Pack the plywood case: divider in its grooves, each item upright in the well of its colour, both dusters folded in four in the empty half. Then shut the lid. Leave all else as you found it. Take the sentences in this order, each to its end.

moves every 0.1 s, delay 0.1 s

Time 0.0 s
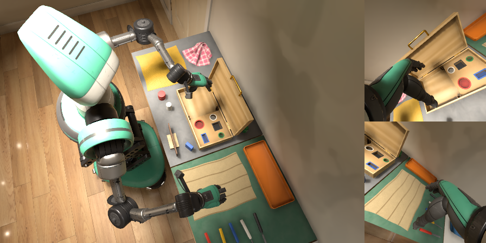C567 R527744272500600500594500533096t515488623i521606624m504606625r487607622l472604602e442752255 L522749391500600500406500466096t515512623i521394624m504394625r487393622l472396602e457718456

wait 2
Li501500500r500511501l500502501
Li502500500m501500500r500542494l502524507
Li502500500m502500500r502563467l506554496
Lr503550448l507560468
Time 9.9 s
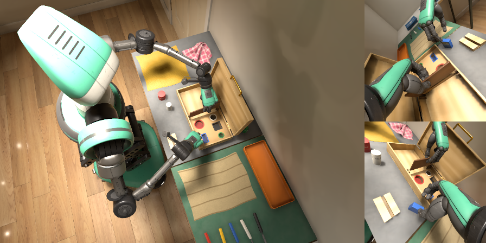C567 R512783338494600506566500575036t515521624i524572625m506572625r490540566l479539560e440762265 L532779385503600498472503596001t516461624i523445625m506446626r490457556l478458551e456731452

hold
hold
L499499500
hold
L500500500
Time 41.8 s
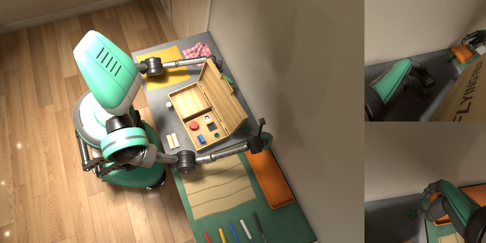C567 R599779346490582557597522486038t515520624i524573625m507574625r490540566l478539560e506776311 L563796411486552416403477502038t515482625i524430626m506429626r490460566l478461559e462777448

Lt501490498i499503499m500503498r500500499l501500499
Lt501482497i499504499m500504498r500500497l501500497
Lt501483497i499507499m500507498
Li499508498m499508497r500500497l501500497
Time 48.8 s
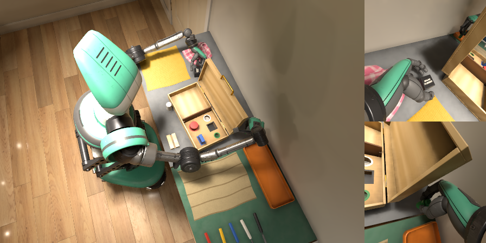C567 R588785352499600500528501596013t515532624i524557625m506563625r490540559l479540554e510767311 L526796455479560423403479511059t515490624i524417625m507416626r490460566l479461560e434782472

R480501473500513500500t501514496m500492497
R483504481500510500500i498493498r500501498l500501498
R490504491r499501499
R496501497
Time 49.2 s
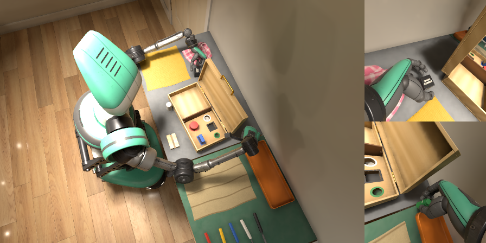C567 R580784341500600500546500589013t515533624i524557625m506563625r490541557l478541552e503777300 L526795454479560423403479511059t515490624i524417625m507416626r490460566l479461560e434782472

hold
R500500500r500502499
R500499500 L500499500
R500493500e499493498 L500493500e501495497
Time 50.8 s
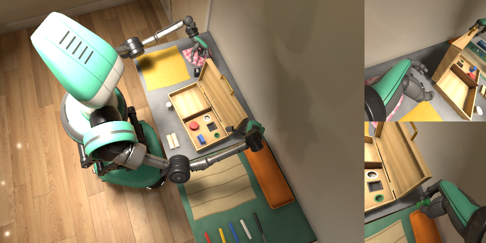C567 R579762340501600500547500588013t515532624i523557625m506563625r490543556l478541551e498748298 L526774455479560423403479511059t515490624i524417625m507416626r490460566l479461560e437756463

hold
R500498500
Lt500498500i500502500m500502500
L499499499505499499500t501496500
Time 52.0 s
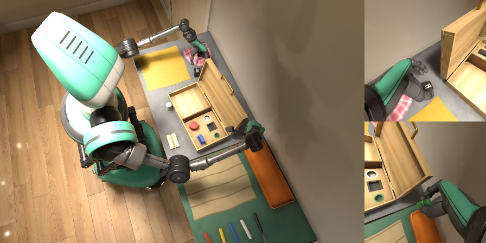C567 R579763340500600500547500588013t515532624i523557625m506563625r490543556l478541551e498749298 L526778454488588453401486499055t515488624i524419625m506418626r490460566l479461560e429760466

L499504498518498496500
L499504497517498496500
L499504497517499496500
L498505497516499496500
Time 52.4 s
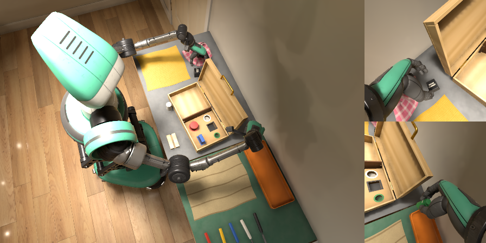C567 R579763340500600500547500588013t515532624i523557625m506563625r490543556l478541551e498749298 L525781454495597478400493494055t515488624i524419625m506418626r490460566l479461560e425762467

L499505498515499496500
L499503498510499497500
L499500499504499499500
hold
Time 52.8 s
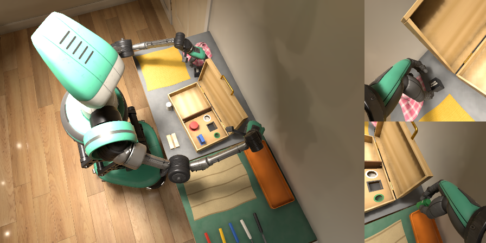C567 R579763340500600500547500588013t515532624i523557625m506563625r490543556l478541551e498749298 L525783454500600499400500492055t515488624i524419625m506418626r490460566l479461560e422763467

hold
L500509499500501500500t500499500i500501500m500502500
L500517499t500496500i500502500
Rm500491496 L500521499500501501500t500498500i500501500
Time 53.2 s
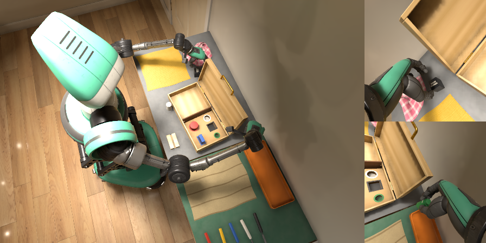C567 R579763340500600500547500588013t515532624i523557625m506563625r490543556l478541551e498749298 L525784454500600500400500492054t515488624i524419625m506418626r490460566l479461560e422763467

L500520499t500496500i500502500m500502499
L499519499t500499500i500502500m500503500
L500515500t500496500i500505500m500505500
L500509501t500496500i500505500m500505500
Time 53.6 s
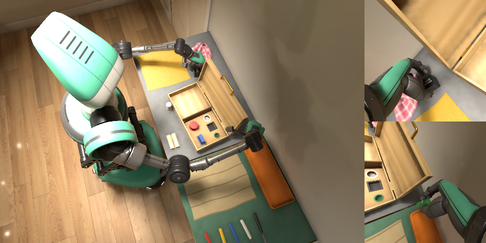C567 R579763340500600499547500588013t515532624i523557625m506563625r490543556l478541551e498749298 L525793454499600500400499493048t515484624i524421625m506421625r490460566l479461560e420765466

Lt500496500i500505500m500505500
Lt500496500i500505500m500505500
Lt500496500i500505500m500505500
Lt500496500i500505500m500505500
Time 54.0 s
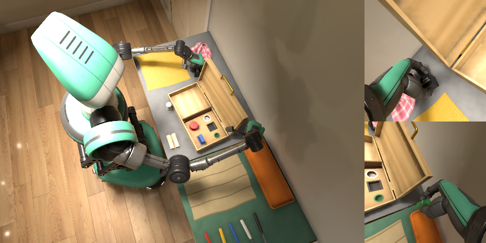C567 R579763340500600500547500588013t515532624i523557625m506563625r490543556l478541551e498749298 L525796454499600500400499493038t515480624i524428625m506428625r490460566l479461560e420766465

Lt500501500i500505500m500505500
Lt500496499i500502499m500502499
Lt501488498i499503499m500503498r500500498l500499498
L500498500t501481496i499505499m500505498r500500497l501500497
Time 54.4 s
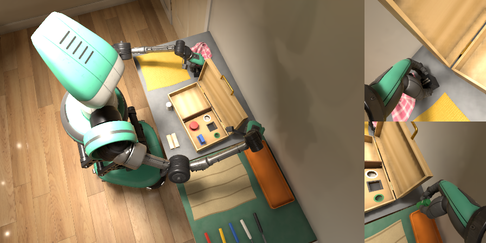C567 R579763340500600500547500588013t515532624i523557625m506563625r490543556l478541551e498749298 L525796454499600500400500493034t515480625i524432626m506432626r490460566l479461560e420766465

L500492500t501483497i499507499l501499497
L500485499i499509498m499508498r500500497l501499498
L499482500m499509497r500500497l500500498
L499484500t501485496l500500498
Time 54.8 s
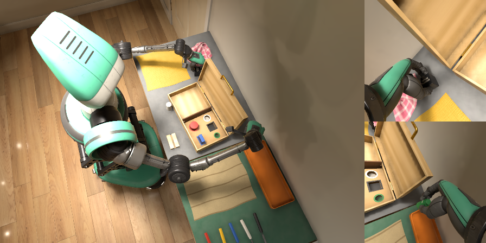C567 R579763340500600499547500588013t515532624i523557625m506563625r490543556l478541551e498749298 L525792454500600500400500493032t515477624i524430626m507430625r490460563l479460556e420765466

L500490500r500500497l500500498
hold
Lr500499497l500499498
hold
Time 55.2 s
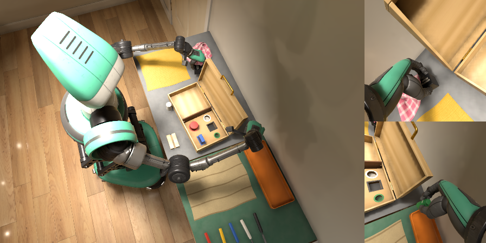C567 R579763340500600500547500588013t515532624i523557625m506563625r490543556l478541551e498749298 L525788454500600500400500493031t515477624i523431625m506431625r490460559l479460554e421764466

L498498498500501500500
L487493493500506500500r499499499l500499498
L475488486500510500500
L469483479500514500500
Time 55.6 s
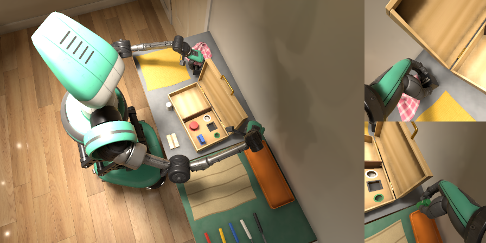C567 R580763340500600500547500588013t515532624i523557625m506563625r490543556l478541551e498749298 L521786452499600500400499499031t515477624i523431625m506431625r490458557l478458551e420764467

L469481472500517500500r500499499
L478482465500518500500
L488483460499519500500
L500485456499519501500
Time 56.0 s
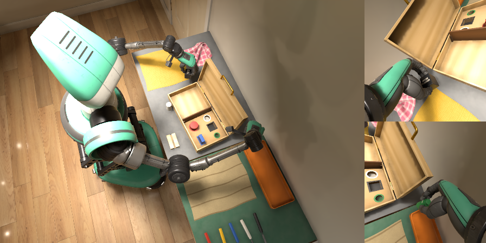C567 R579763340500600500547500588013t515532624i523557625m506563625r490543556l478541551e498749298 L510779439500600501403500523031t515477624i523431625m506431625r490457556l478458551e413763471

L509488452500517501500
L516490451500516500500
L520492452499516500500
L522493453499515500500
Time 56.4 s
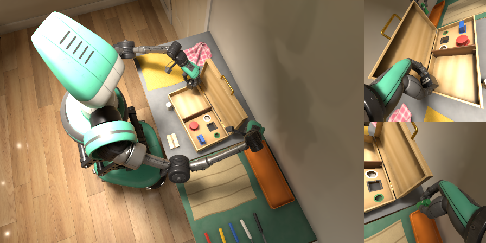C567 R579763340500600499547500588013t515532624i523557625m506563625r490543556l478541551e498749298 L515774418500600501412499548031t515477624i523431625m506431625r490457556l478458551e425763465

L523494453500515499500
L523495453500515499500
L524497453500514499500
L524500453499515499500e532485474
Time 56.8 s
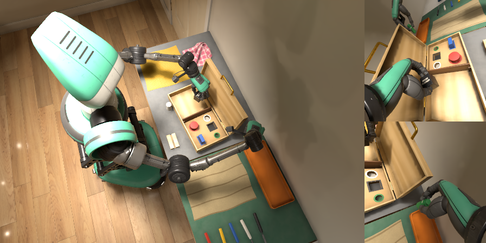C567 R579763340500600499547500588013t515532624i523557625m506563625r490543556l478541551e498749298 L525772397500600501425499567031t515477624i523431625m506431625r490457556l478458551e442760454

L525503454499515499500e530480476
L525507456500515499500e528482470
L524512457500515499500e524485464
L521518462499513500500e519487467
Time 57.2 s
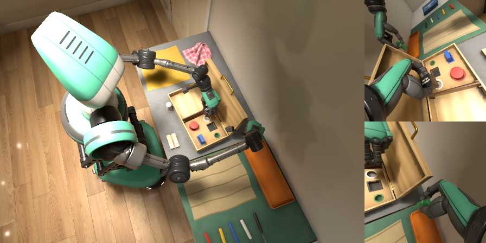C567 R579763340500600499547500588013t515532624i523557625m506563625r490543556l478541551e498749298 L536774377500600501443499582031t515477624i523431625m506431625r490457556l478458551e456752442

L517522470499511499500e515486475
R499499500 L511524482499507499500e509489486
L506521492499503499500e504494495
L502513498
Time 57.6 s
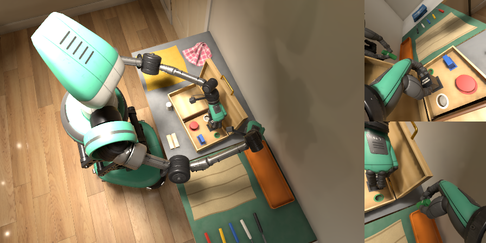C567 R579763340500600500547500588013t515532624i523557625m506563625r490543556l478541551e498749298 L543784366500600500456499590031t515477624i523431625m506431625r490457556l478458551e463746430

hold
hold
L500500500
hold
L500502500
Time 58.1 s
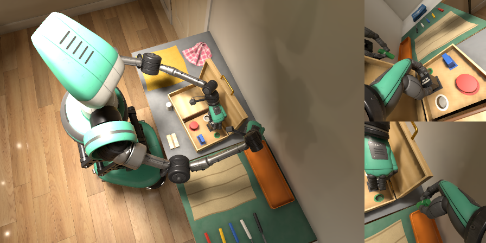C567 R579763340500600500547500588013t515532624i523557625m506563625r490543556l478541551e498749298 L543786366500600500456500590031t515477624i523431625m506431625r490457556l478458551e463746430

L500504501e501497502
L500505500e502495503
L501505500e502496502
L500506501e501498502
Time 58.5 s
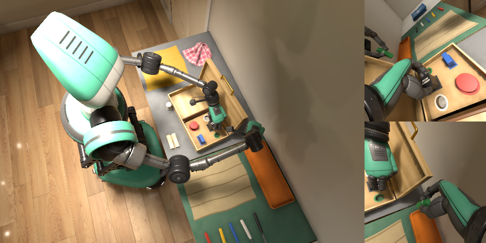C567 R579763340500600500547500588013t515532624i523557625m506563625r490543556l478541551e498749298 L543787366500600500456500590031t515477624i523431625m506431625r490457556l478458551e463745430

L500505501e501498502
L500505500e501498502
L500505500e501498502
L500505500e501498502
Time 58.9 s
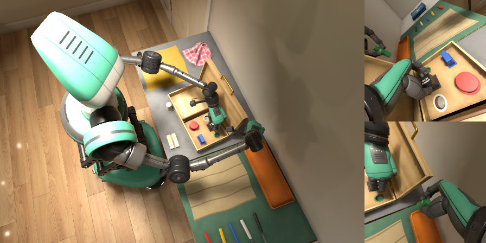C567 R579763340500600499547500588013t515532624i523557625m506563625r490543556l478541551e498749298 L543790366500600500456500590031t515477624i523431625m506431625r490457556l478458551e463744431

L500505500e501497501
L499505500e501498501
L499505500e500498501
L500506500
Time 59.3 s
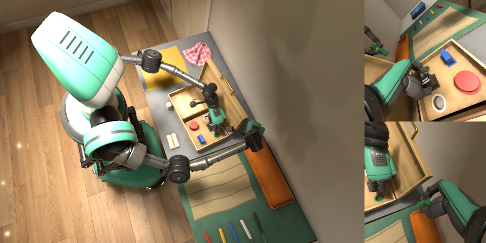C567 R579763340500600500547500588013t515532624i523557625m506563625r490543556l478541551e498749298 L543792366500600500456500590031t515477624i523431625m506431625r490457556l478458551e464743432

L500504500
L499503500
hold
hold
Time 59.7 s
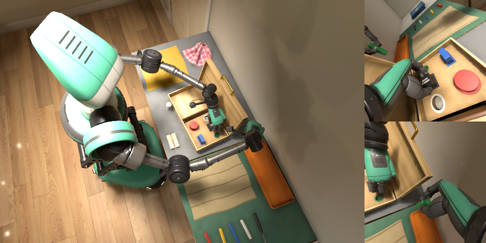C567 R579763340500600499547500588013t515532624i523557625m506563625r490543556l478541551e498749298 L543794366500600499456501590031t515477624i523431625m506431625r490457556l478458551e464743432

L500500500
hold
hold
hold
L500500500
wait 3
Lt500489498i500506499m500505499
L500501500t500497500i500502500m500502500
L500502500t500501500i500499500m500499500e501497501
L499503500t500501500i500499500m500499500
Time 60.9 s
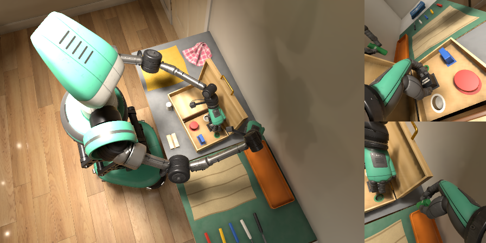C567 R579763340500600500547500588013t515532624i523557625m506563625r490543556l478541551e498749298 L543794366500600500456500590032t515478624i524431626m506431625r490457556l478458551e464743432

Lt500501500i500498500m500498500
Lt500502500i500497500m500498500
Lt500506500i500493500m500493500r500501502l500501501
L500499500t500504500r500501504l500502504
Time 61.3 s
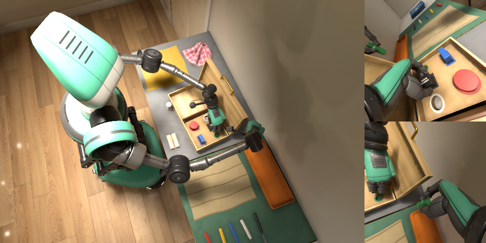C567 R579763340500600500547500588013t515532624i523557625m506563625r490543556l478541551e498749298 L543795366500600500456500590037t515480624i524428626m506429625r490457556l478458551e464742432

Ll500501503
Li500499500r500501506l501501505
hold
Lr500501505l500500503
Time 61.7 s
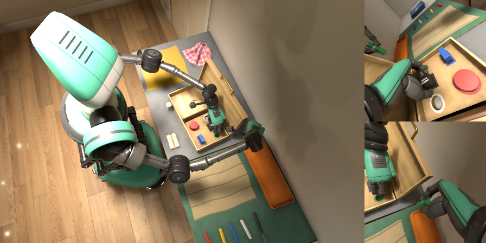C567 R579763340500600500547500588013t515532624i523557625m506563625r490543556l478541551e498748298 L543795366500600500456500590047t514484624i524423626m506423625r490459561l478460555e464742432

L500499500r500500502l500500502e502496502
L500498500r500500502l500500502
L500498500
L499496500
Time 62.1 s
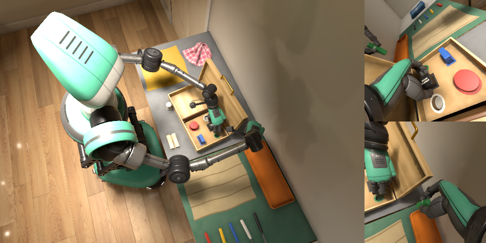C567 R579763340500600500547500588013t515532624i523557625m506563625r490543556l478541551e498749298 L543794366500600500456500590047t515484624i524423626m506423625r490460565l478460558e464741433

R497500499500501501500 L499493500l501501501
R487502494501502501500 L500489501
R475504491502504500500 L499485501
R463507492502506500500 L493479503
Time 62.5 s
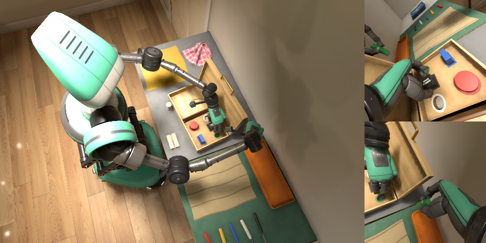C567 R577763339500600500548500588013t515532624i523557625m506563625r490543556l478541551e497750296 L543792366500600500456500590047t515484624i524423626m506423625r490460566l479461560e465740433

R456509498501507501500 L485476507500501500500t500501500i500499500m500499500
R457511512500506501500 L472478515
R462513525500506501500 L460483522500502500500
R468516533499506501500 L455490525e476501545
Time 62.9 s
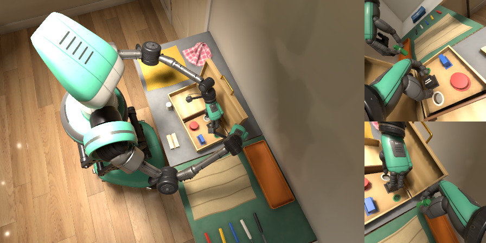C567 R560767340500600502556498583013t515532624i523557625m506563625r490543556l478541551e485762288 L537782369501600500456501590048t515485624i524422626m506422626r490460566l479461560e462739443

R474521533499506500500 L454494524500501501500
R485528522499505500500 L453497524
R494533510500504501500 L453500524500502501500
R499529503500503501500 L453502524
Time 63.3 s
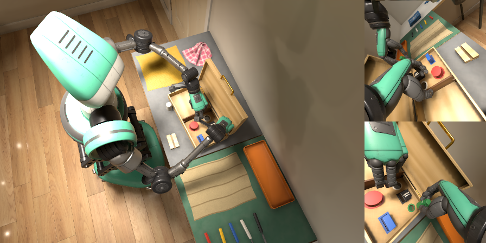C567 R549777352500600500563500578013t515532624i523557625m506563625r490543556l478541551e477769290 L517779380502600500458501591049t515485624i524422626m506422626r490460566l479461560e450740462

R500523501 L453503524500502502500
R500512500 L453504524
L455504523500501501500
R500499500500500499500 L461505520500501501500
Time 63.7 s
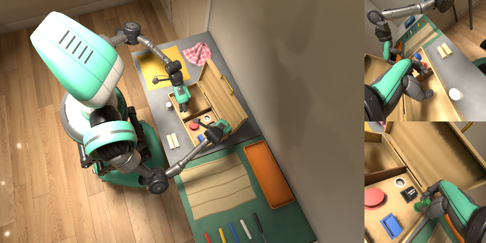C567 R548787353499600500565500576013t515532624i523557625m506563625r490543556l478541551e473772289 L497780390501600500460501592049t515485624i524422626m506422626r490460566l479461560e434740476

L471505515
L485503508500501501500
Le498496503
L500500500
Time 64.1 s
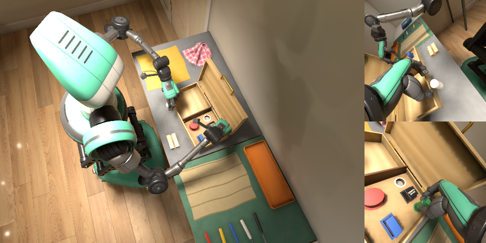C567 R548787353500600500565500576013t515532624i523557625m506563625r490543556l478541551e473772289 L484781397501600500461501592049t515485624i524422626m506422626r490460566l479461560e421739482

hold
hold
hold
hold
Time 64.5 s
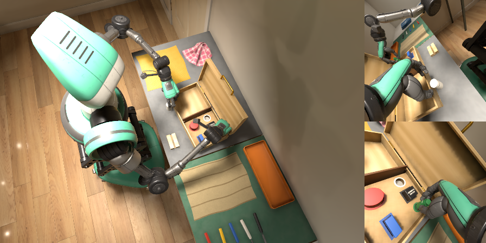C567 R548787353500600500565500576013t515532624i523557625m506563625r490543556l478541551e473772289 L484781397500600500461500592049t515485624i524422626m506422626r490460566l479461560e421738483

R500499500
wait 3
R500501499
R500503499
R500504498
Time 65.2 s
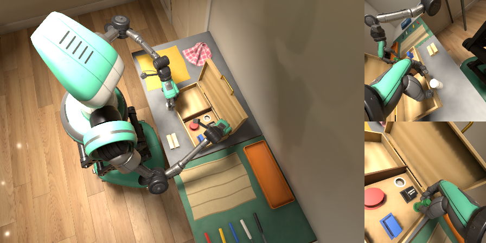C567 R548787353500600500565500576013t515532624i523557625m506563625r490543556l478541551e473772289 L484781397500600500461500592049t515485624i524422626m506422626r490460566l479461560e422738483

R499505498
R499505499
R500505499i500494497m499491496
R500505500
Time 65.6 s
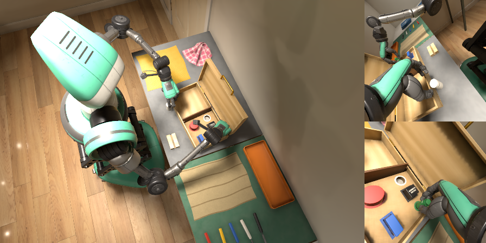C567 R548789352500600500565500576013t515532624i523557625m506563625r490543556l478541551e472773289 L484781397500600500461500592049t515485624i524422626m506422626r490460566l479461560e422738483

R500505500
R500505500i499496499
R500505500
R500504500
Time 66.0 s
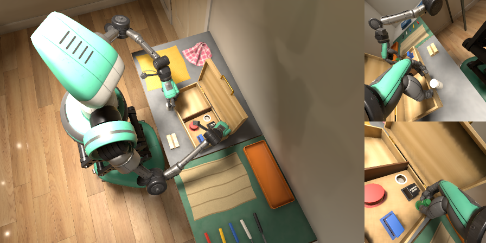C567 R548791352500600500565500576012t515532624i525556625m506563625r490543556l478541551e471773288 L484781397500600500461500592049t515485624i524422626m506422626r490460566l479461560e422738483

R500504500
R500505500
R499505500
R499505500
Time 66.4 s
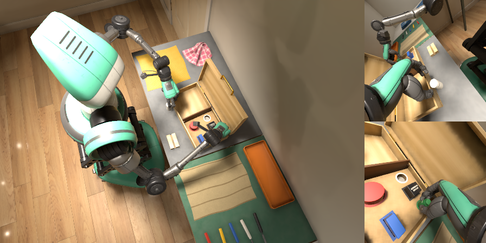C567 R549794352500600500565500576012t515532624i525556625m506563625r490543556l478541551e470774288 L484781397500600500461500592049t515485624i524422626m506422626r490460566l479461560e422738483

R500505500
R500503500
hold
hold
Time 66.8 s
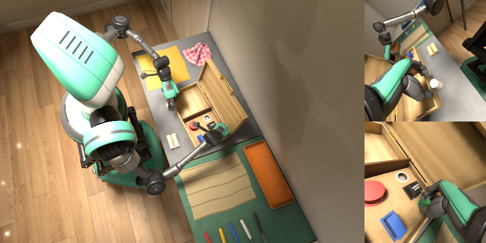C567 R548795352500600500565500576012t515532624i524556625m506563625r490543556l478541551e470774288 L484781397500600500461500592049t515485624i524422626m506422626r490460566l479461560e422738483

L500509499t501498500i500501500m500501500
L500517499t501494499i500503499m500503499r500500499l500500499
L500521499t500499500i500501500m500501500r499500500l500499500
L500520500t500498500i500503500m500503500r499500500
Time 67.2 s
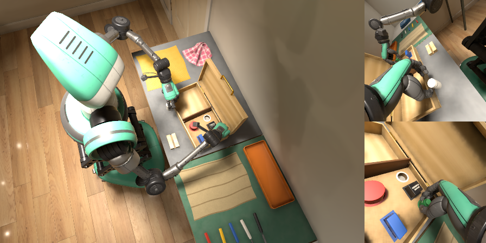C567 R548795352500600500565500576012t515532624i524556625m506563625r490543556l478541551e470774288 L484786397500600500461500592043t515481624i524424625m506423625r490460566l479461559e421740482

L500519500t500497500i500504500m500504500r500500501
L500515500t500496500i500505500m500505500r501500500
L500509500t500496500i500505500m500505500l500501500
Lt500497500i500505500m500505500
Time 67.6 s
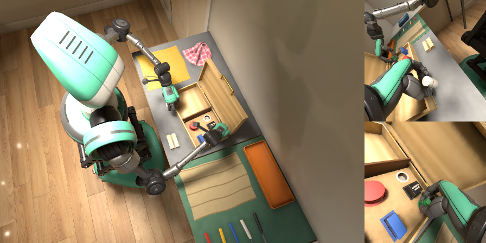C567 R548795352500600500565500576012t515532624i524556625m506563625r490543556l478541551e470774288 L484794396500600500461500592036t515479624i524428625m506428625r490460566l479460560e420743481

Lt500497500i500505500m500505500
Lt500497500i500505500m500505500
Lt500497500i500505500m500505500
Lt500496500i500505500m500505500
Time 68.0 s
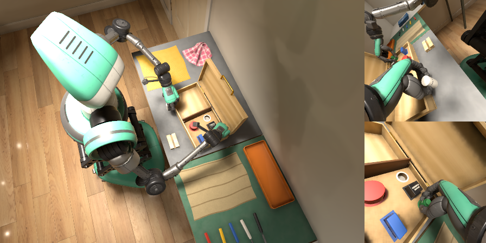C567 R548795352500600500565500576012t515532624i524556625m506563625r490543556l478541551e470774288 L484794396500600500461500592027t515476624i524434625m506434625r491460566l479461560e420743481

Lt500501500i500499500m500505500
Lt500497499i500502499m500501499
Lt500490498i499505499m500503498r500500498l500499498
Lt501487497i499506498m500503498r500500497l501500497
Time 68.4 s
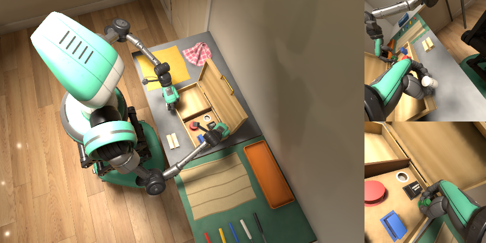C567 R548795352500600500565500576012t515532624i524556625m506563625r490543556l478541551e470774288 L484794396500600500461500592026t515476624i524435625m506437625r491460566l479461560e420743481

L500498500l501499497
L500492500i499506498m500505498r500500497l501499497
Ri498495498 L500485500t501489498r499500497
L500482500i499507499m500506498l500500498
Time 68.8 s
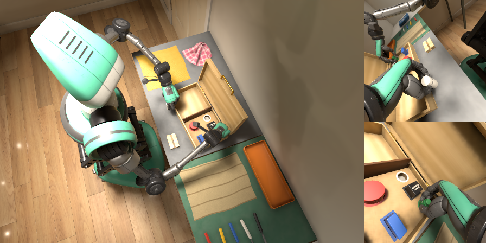C567 R548795352500600500565500576012t515532624i524556625m506563625r490543556l478541551e470774288 L484792396500600500461500592024t515474624i524435625m506436625r491460562l479460556e420743481

L500483500r500500497l500500498
L500489500501500500500t501488497l500500498
Lr500499497l500499498
L500500500500500500500l500499498
